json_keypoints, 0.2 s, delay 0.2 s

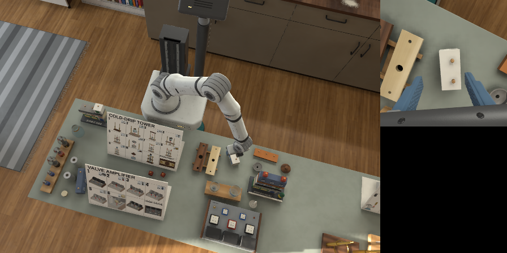R 227 436 879, -12 -7 -99, -48 88 -1, 65. Base. Camera 824 285 2474, -39 -7 -92, -24 97 3
{"arm": {"points": [240.7, 444.4, 997.5, 247.2, 398.3, 879.0, 206.4, 473.1, 878.3]}, "base": [0.0, 0.0, 0.000]}

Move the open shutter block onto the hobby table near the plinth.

{"arm": {"points": [236.8, 454.3, 984.4, 243.0, 409.1, 865.5, 202.1, 483.9, 865.5]}, "base": [-0.1, 0.0, 0.000]}
